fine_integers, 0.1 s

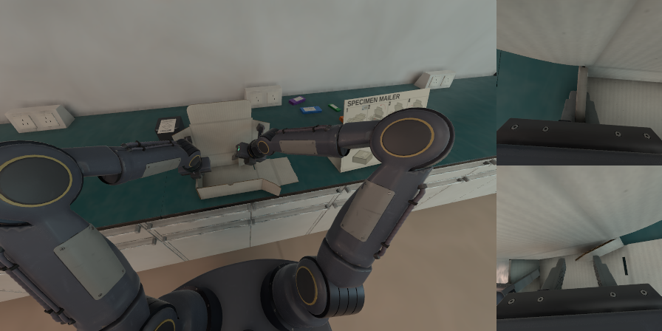R 537 -79 63, 50 38 -77, -2 -89 -45, 46. L 525 96 23, 41 -1 -91, -2 -100 0, 9. Base. Camera 50 -16 573, 65 -13 -75, -20 -98 0
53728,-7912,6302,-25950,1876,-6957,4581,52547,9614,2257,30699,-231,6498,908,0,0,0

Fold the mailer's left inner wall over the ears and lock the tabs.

53940,-7883,6313,-25763,1947,-6940,4285,52624,9551,2191,30610,-302,6757,0,2,-5,-2
